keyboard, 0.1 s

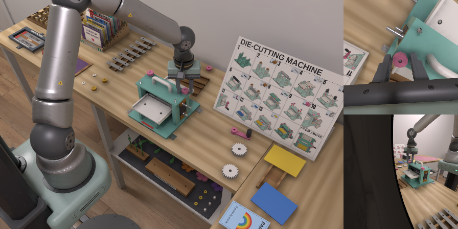R 7 836 873, 0 100 0, -100 0 5, 33. Camera 981, -4 74 67, 100 5 0

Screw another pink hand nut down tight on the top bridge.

> x14
